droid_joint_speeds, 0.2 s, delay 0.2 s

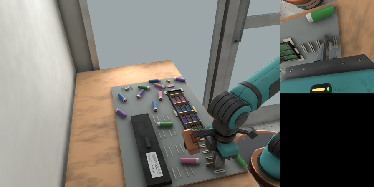R joints 3 -7 114 0 72 17, 574 -29 36, 0 0 -100, 35 94 0, 12. Camera 993 235 648, -39 -71 -58, -86 51 -6

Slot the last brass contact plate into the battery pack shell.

[0.00, 0.00, 0.00, 0.00, 0.00, 0.00, 1.00]
